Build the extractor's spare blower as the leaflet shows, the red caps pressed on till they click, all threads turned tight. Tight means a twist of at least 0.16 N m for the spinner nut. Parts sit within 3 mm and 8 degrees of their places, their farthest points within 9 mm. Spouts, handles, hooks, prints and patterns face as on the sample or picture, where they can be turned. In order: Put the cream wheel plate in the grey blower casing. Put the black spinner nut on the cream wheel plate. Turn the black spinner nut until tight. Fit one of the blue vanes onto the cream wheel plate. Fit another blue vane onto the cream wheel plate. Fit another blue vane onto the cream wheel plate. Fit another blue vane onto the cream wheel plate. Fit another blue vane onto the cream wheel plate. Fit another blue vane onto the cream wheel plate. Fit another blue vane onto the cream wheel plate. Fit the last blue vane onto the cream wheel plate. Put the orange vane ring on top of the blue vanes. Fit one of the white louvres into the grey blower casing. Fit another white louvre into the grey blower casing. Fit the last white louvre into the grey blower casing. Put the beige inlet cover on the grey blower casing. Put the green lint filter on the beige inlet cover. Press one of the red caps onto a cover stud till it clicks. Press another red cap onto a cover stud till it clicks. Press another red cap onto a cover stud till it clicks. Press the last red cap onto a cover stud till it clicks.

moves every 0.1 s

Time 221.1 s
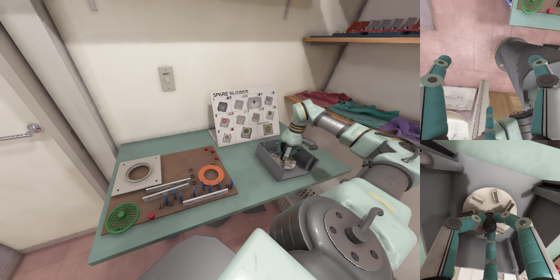C536 R594616377500600501400500501017t500484645i514506645m485511646e618562311 L401544240500600500559500581142t500582647i571459647m429459647e375516183 E458536

R501502498500505500500
R501502499500504500500
R501502499500504500500
R501502499500504500500i464489474m531471469
R501502499500505500500
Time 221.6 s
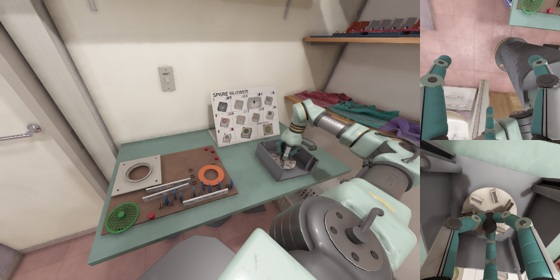C536 R594616377499600501400499506017t500484645i514506645m485511646e618562311 L401544240500600500559500581142t500582647i571459647m429459647e375516183 E458536

R502502498499505499500
R502502498499505499500
R502502498500505500500
R501502499500505500500
R501502499500505500500i464490475m531470469
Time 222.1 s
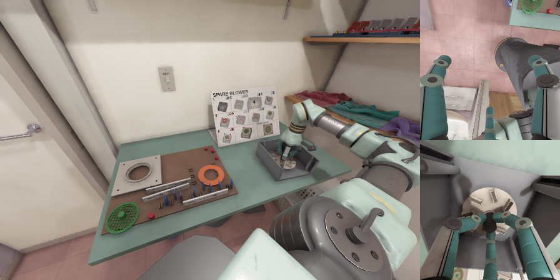C536 R594616377500600501401500512017t500484645i514506645m485511646e618562311 L401544240500600500559500581142t500582647i571459647m429459647e375516183 E458536

R501499499500500500500
hold
hold
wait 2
R501498499t500526483i468488477m531473471
Rt500513494i485495493m515485491
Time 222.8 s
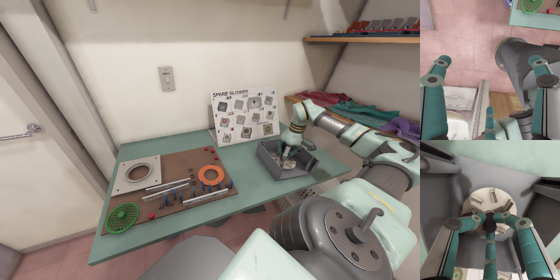C536 R594616377500600501401499511017t500484645i514507645m485511646e618562310 L401544240500600500559500581142t500582647i571459647m429459647e375516183 E458536

R500498499t500499500i500500501m500500501
R500497499t500498500i501501500m499501500
R500491499t500497500i502502500m497501500
R500484499t500497499i502502499m497501499
R500476499t500494500i507505499m495502499
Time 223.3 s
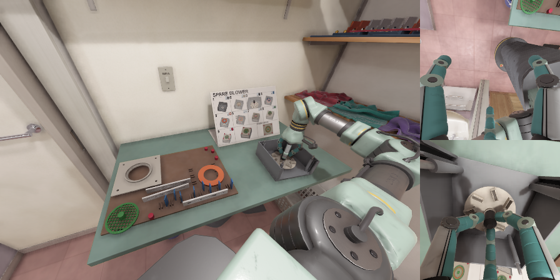C536 R594613377500600501401499512026t500479645i517509646m481512646e618561310 L401544240500600499559500581142t500582647i571459647m429459647e374516183 E458536

R499473498i507505500m495501500
R499480498t500496501i505504501
Rt500498501
hold
R500498499
hold
